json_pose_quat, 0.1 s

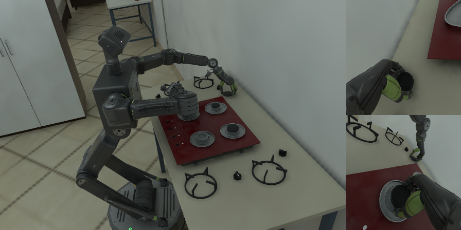R 353 114 81, 0 0 -100, 66 75 1, 70, tips 15 5 124, 21 90 125, 4 90 125, -13 85 122, -28 87 109. L 620 381 15, 0 -1 -100, -86 52 -1, 55, tips 15 -12 124, 21 -82 125, 4 -82 125, -13 -76 122, -28 -77 109. Base. Camera 374 -1249 983, -7 83 -56, 99 0 -11
{"right": {"position": [0.353, 0.114, 0.081], "rotation": [0.001, 0.353, 0.936, 0.002], "gripper": 0.070, "thumb": [0.015, 0.005, 0.124], "index": [0.021, 0.090, 0.125], "middle": [0.004, 0.090, 0.125], "ring": [-0.013, 0.085, 0.122], "little": [-0.028, 0.087, 0.109]}, "left": {"position": [0.620, 0.381, 0.015], "rotation": [0.001, -0.492, 0.871, -0.003], "gripper": 0.055, "thumb": [0.015, -0.012, 0.124], "index": [0.021, -0.082, 0.125], "middle": [0.004, -0.082, 0.125], "ring": [-0.013, -0.076, 0.122], "little": [-0.028, -0.077, 0.109]}, "base": [0.000, 0.000, 0.000]}

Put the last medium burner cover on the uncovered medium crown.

{"right": {"position": [0.353, 0.114, 0.080], "gripper": 0.074, "thumb": [0.015, 0.002, 0.124], "index": [0.021, 0.093, 0.125], "middle": [0.004, 0.093, 0.125], "ring": [-0.013, 0.089, 0.122], "little": [-0.028, 0.090, 0.109]}, "left": {"position": [0.620, 0.381, 0.014], "rotation": [0.001, -0.492, 0.871, -0.004], "gripper": 0.040, "thumb": [0.016, -0.030, 0.122], "index": [0.020, -0.072, 0.124], "middle": [0.004, -0.075, 0.124]}}
